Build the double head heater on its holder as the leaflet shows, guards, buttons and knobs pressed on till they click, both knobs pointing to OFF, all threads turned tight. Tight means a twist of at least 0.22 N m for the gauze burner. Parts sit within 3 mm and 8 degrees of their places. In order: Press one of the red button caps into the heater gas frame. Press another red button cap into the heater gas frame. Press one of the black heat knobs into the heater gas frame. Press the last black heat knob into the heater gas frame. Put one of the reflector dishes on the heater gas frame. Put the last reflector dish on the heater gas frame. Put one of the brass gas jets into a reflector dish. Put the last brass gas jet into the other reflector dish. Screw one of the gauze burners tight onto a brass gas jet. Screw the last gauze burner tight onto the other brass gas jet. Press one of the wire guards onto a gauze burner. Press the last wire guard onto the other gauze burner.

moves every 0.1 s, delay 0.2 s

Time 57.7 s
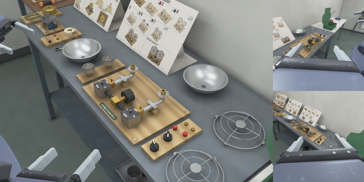C540 R469620344542517589586463466110e400552317 L404626465591526467465507407110e330555433

hold
R500497500e500497500 L500497500
R500490500e500490500 L500490500e500490500
R500483499e500483500 L500483499e500483500
R499482499e501481500 L500481499e500481500
R499485499e501484500 L500485500e500484501
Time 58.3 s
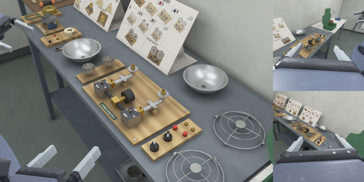C540 R469616344542517589586463466110e399549317 L404621465591526467465507407110e330551432

R500492500e501492500 L500492500e500492501
hold
hold
hold
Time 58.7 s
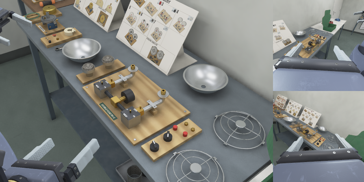C540 R469612344542517589586463466110e400544317 L404617465591526467465507407110e330547433

hold
B503500499
B514502495
B529504490
L503502503 B543505486
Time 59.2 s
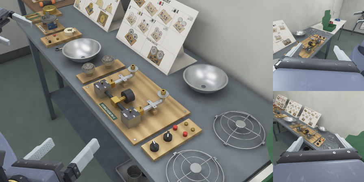C540 R470612344542516589586463466110e401544319 L405617465591526467464507407110e332547435

B551506483
B553506483
B548506484
B538505487
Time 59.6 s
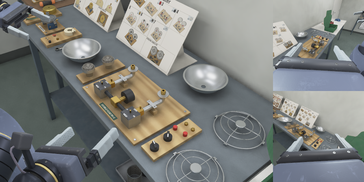C540 R483612355546517587585463462110e413544333 L424618478589526463460506408110e350547452

B525503491
hold
hold
hold
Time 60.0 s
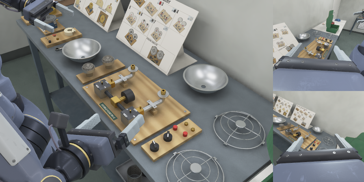C540 R493612362549517585583463459110e420544340 L437618487588526460457506410110e361547460

hold
hold
hold
hold
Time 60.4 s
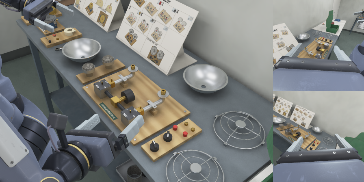C540 R492612361549517585583463459110e420544340 L437617486588526460457507410110e360547460

hold
R500501500
R502505501499500503500
R505511502497499507500
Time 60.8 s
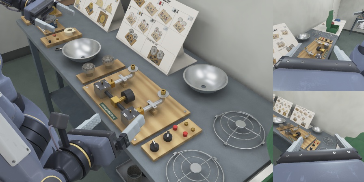C540 R492612361549517586583463459110e420544340 L437617486588526460457507410110e360547460

R509519504495499510500
R511526506494499513500
R513532507492499515500
R514536507490499517500
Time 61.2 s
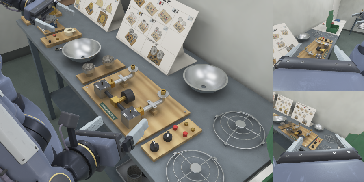C540 R495619363546527585588471462110e426544338 L437617486588526460457507410110e360547460

R515540508488500518500
R516544510486501518500
R517543511485502516500
R519542513484503514500
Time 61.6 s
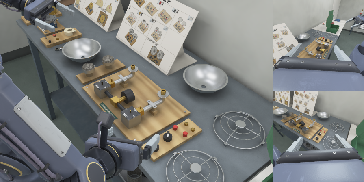C540 R501636366534550579594490466110e438544333 L437617486588526460457507410110e360547460

R521542517484503512500
R522537520486504508500
R523531525488506505500e538511495
R524525530490507502500e537513494
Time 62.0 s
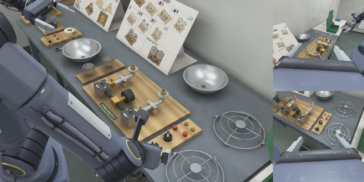C540 R512656374524575562593501463110e455547330 L437617486588526460457507410110e360547460

R524519534493508499500e538516496
R523512539497509497500e536516498
R521504541500510495500e533517499
R519498543503510494500e531518500
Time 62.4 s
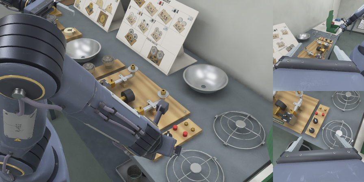C540 R521665387528581552589498454110e472554329 L437617487588526460457507410110e360547460

R516493543505510495500e529519501
R513489540507510495500e526518501
R510487535508509495500e523517501
R508486530509508496500e519516501
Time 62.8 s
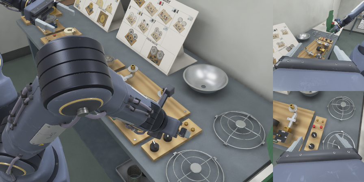C540 R529665406541576550581495441110e485562330 L437618487588526460457507410110e360547460

R505487525508507497500e516514501
R503489518506505498500e512511501
R502492512505504499500
R501495506
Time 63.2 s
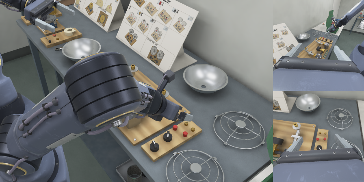C540 R533659419551567553573499431110e491567330 L437617487588526460457507410110e360547460

hold
hold
hold
hold
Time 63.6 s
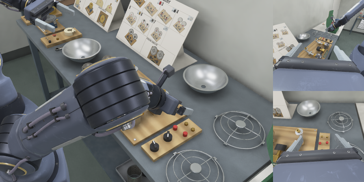C540 R533658421553566554571500430110e492568330 L437617487588526460457507410110e360547460

hold
R499499498
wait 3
R500508500500500500460
R500518501500500500460
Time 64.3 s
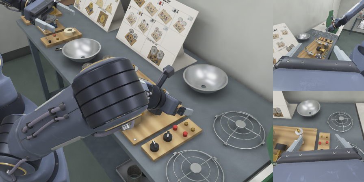C540 R533658420553566554572500430110e492568330 L437617487588526460457507410110e360547460

R501529502500500500460
R502534502
R503538503500500500460
R503536503501500500460
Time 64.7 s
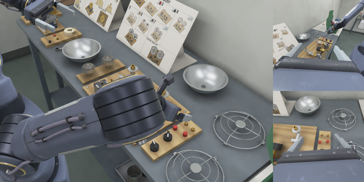C540 R534669421552566554572500430091e502580330 L437618487588526460457507410110e360547460

R502530503501500499460
R502520502500500499463
R501510501
R499503501
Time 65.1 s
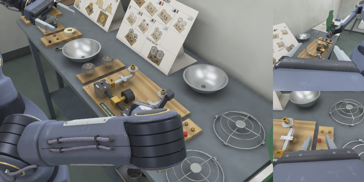C540 R536683423553565554572500430034e511595330 L437617486588526460457507410110e360547460

hold
hold
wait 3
R500498500
hold
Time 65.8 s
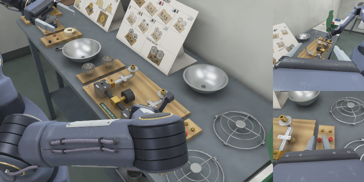C540 R535684423553565554572500430026e511596331 L437617487588526460457507410110e360547460

hold
hold
R500504499
R501508498500501501500
R501510499
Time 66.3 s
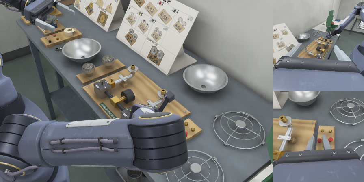C540 R536683423553565554572500430026e511597331 L437617487588526460457507410110e360547460

R501509500
R500505500
hold
hold
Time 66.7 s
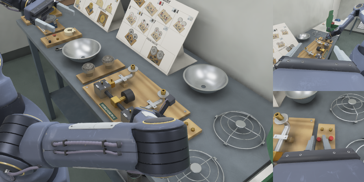C540 R537688423553566554571500429026e513600331 L437617487588526460457507410110e360547460

R499500500500500500474
hold
hold
R500499499
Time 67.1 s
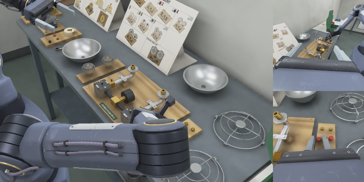C540 R536688423553566553571501429026e513601331 L437617487588526460457507410110e360547460

hold
hold
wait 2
R498489500
R497479502500499500500
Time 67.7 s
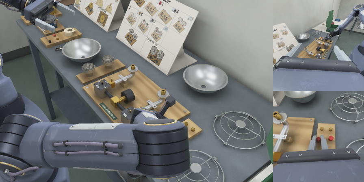C540 R537688423553566553571500429014e513601331 L437617487588526460457507410110e360547460

R490472508500497500500
R482469516500496500500
R473470524500494500500
R468475530500491500500
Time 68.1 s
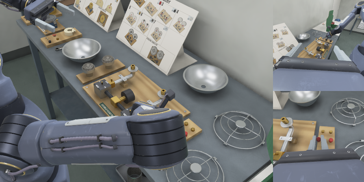C540 R534679426551566555573501432014e509589334 L437617486588526460457507410110e360547460

R464479533500490500500
R462482534500490500500
R462486534500490500500
R462488534500490500500
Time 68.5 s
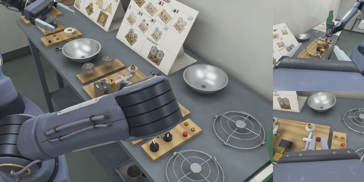C540 R520668439544566561581500441014e507582344 L437617487588526460457507410110e360547460

R462490533501491500500
R461491534501491500500
R462493534500490500500
R461495535500490500500
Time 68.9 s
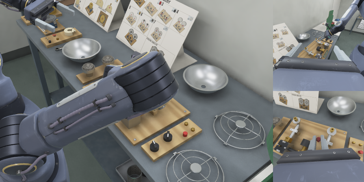C540 R503664454535566567589501454014e506580358 L437618487588526460457507410110e360547460

R461499534500490500500
R461503533500491500500
R466511529501492500500
R471518525501494500500
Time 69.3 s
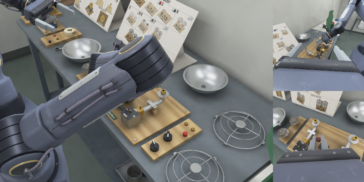C540 R484663472523566571595500469014e505582374 L437618487588526460457507410110e360547460

R483521514500496500500
R493520505
R499511499
R500503498
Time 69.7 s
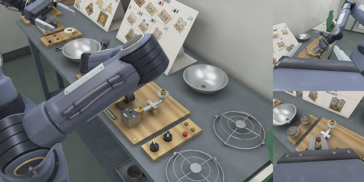C540 R476671480519566573597500475014e506592385 L437618487588526460457507410110e360547460

hold
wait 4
R500499498
hold
hold
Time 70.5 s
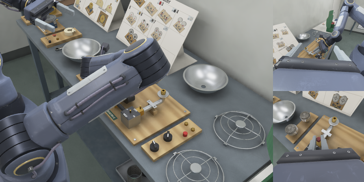C540 R476673479519566573597500475014e507592385 L437618487588526460457507410110e360547460

R500500499
hold
R500501499
R500503499
R500504499
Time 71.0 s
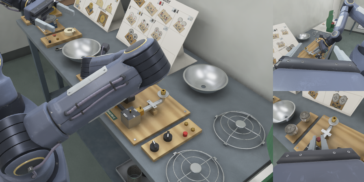C540 R476673479519566573597500475014e507593385 L437618487588526460457507410110e360547460

R500504499501500500500
hold
R499500499
R499500499
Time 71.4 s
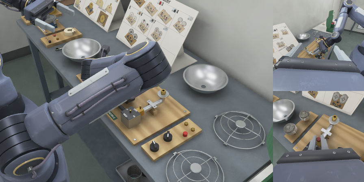C540 R477675479519566573597501475014e508595385 L437618487588526460457507410110e360547460

hold
hold
R500502499
R500505499
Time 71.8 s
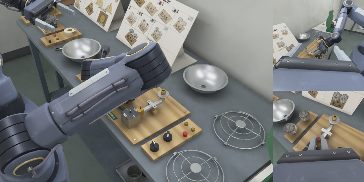C540 R476675479519566573597501475014e508595385 L437618487588526460457507410110e360547460

R500506499
R500509499
hold
hold
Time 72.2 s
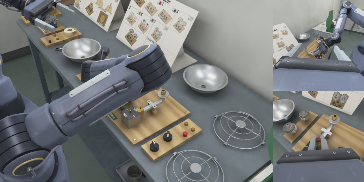C540 R476676479519564574597500475014e508597386 L437617486588526460457507410110e360547460

hold
R500503499
R500499499
R500498499
hold
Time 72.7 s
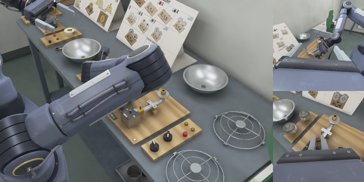C540 R476676479518565573597501475014e508596385 L437618487588526460457507410110e360547460

hold
hold
R499498499500501500511
hold
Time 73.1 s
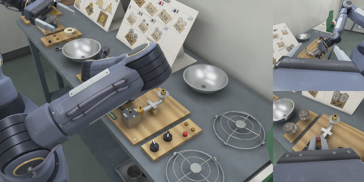C540 R476676479519566573597501475014e508596386 L437617487588526460457507410110e360547460

hold
hold
hold
hold
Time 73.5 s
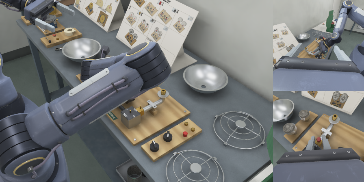C540 R476676479519566573597501474025e507595386 L437617487588526460457507410110e360547460

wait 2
R500490497e500495495
R500480494
R505473487500502500500
R511471479500505500500
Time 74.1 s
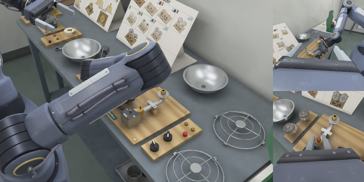C540 R476673479519566573597501474025e507592384 L437617487588526460457507410110e360547460

R522476471500510500500
R532483465500514500500
R536491464500516500500
R537497464500517500500
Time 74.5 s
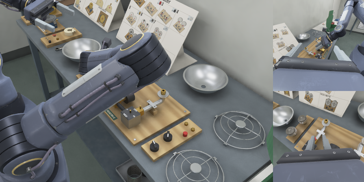C540 R484662469527566570593501464025e505581371 L437618487588526460457507410110e360547460

R538500463500518500500
R537502463500517499500
R538504464500517499500
R538506464500517500500
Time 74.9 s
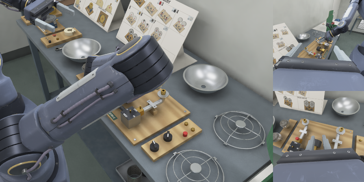C540 R500661453544566561581501441025e504578359 L437617487588526460457507410110e360547460

R538508464500518500500e503504481
R538509464500518500500
R537511465500517500500
R538513465499518499500
